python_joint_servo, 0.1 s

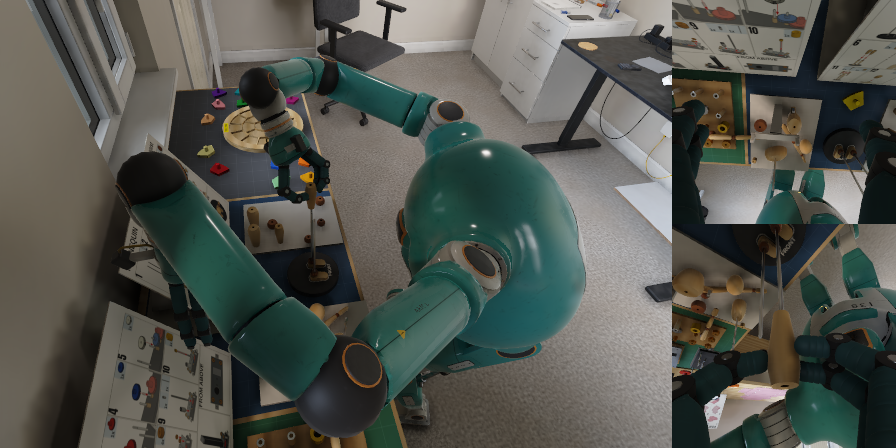R joints 124 44 -59 93 133 -95 -151, 369 37 265, -48 26 -84, -52 -85 3, 17, tips 0 -19 129, 12 16 130, -12 15 130. L joints 144 87 -89 93 -66 105 -31, 499 322 289, 0 0 -100, 36 -93 0, 126, tips 0 75 145, 12 -74 147, -12 -74 147. Torso joints 354. Base. Camera 258 621 822, 7 -68 -73, -99 -14 4
right.servo_j([2.166, 0.763, -1.028, 1.625, 2.318, -1.664, -2.643])
right.gripper.move(0.017)
right.move_thumb(0.000, -0.019, 0.129)
right.move_index(0.012, 0.016, 0.130)
right.move_middle(-0.012, 0.015, 0.130)
left.servo_j([2.513, 1.511, -1.561, 1.617, -1.157, 1.837, -0.537])
left.gripper.move(0.126)
left.move_thumb(0.000, 0.075, 0.145)
left.move_index(0.012, -0.074, 0.147)
left.move_middle(-0.012, -0.074, 0.147)
torso.move(0.354)
base.move(0.000, 0.000, 0.000)

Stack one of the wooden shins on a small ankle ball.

right.servo_j([2.158, 0.764, -1.029, 1.632, 2.311, -1.659, -2.644])
right.gripper.move(0.002)
right.move_thumb(0.000, -0.017, 0.128)
right.move_index(0.012, 0.014, 0.130)
right.move_middle(-0.012, 0.013, 0.130)
